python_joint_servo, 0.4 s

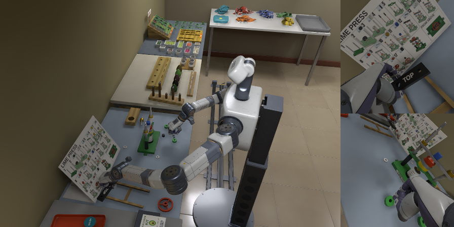R joints 26 43 -54 120 33 -62 21, 437 -98 807, 0 0 -100, 76 65 0, 0, tips 21 44 80, 18 48 125, 6 43 74, -10 40 67, -22 39 60. L joints 74 63 -97 76 76 -32 18, 632 440 842, 0 0 -100, -100 8 0, 29, tips 15 -24 124, 24 -68 125, 7 -68 125, -10 -40 58, -21 -40 53. Torso joints 707. Base. Camera 26 1223 2088, 25 -75 -62, -94 -33 2
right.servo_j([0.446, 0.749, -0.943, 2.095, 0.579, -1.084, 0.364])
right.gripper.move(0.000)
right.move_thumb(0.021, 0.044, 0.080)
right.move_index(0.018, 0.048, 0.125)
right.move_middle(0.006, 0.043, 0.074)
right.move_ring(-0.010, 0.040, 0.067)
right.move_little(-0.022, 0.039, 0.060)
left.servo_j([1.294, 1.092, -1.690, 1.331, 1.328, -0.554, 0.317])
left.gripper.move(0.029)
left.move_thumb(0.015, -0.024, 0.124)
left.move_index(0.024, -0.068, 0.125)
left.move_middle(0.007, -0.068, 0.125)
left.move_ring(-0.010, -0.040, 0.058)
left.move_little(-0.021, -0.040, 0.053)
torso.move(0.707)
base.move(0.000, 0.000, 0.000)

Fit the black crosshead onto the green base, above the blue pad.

right.servo_j([0.446, 0.750, -0.942, 2.096, 0.580, -1.084, 0.364])
right.move_thumb(0.022, 0.044, 0.080)
right.move_index(0.017, 0.048, 0.125)
right.move_middle(0.007, 0.043, 0.075)
right.move_ring(-0.010, 0.040, 0.066)
left.servo_j([1.411, 1.130, -1.682, 1.602, 1.052, -0.712, 0.692])
left.gripper.move(0.014)
left.move_thumb(0.018, -0.054, 0.114)
left.move_index(0.021, -0.052, 0.121)
left.move_middle(0.006, -0.053, 0.119)
left.move_ring(-0.010, -0.041, 0.057)
left.move_little(-0.021, -0.041, 0.051)
